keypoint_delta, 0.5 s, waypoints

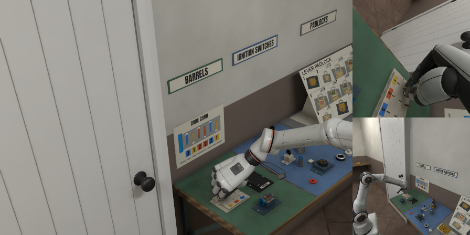R 84 1110 1333, -29 88 37, -82 -3 -57, 0, tips 21 58 177, 23 76 178, 9 62 98, -14 57 88, -30 57 79. Base. Camera 1144, -4 49 87, 100 8 0

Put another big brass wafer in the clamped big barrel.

R499467500503500500502500500t501504499i501497499m500500497r500502497l500501498 B500500500
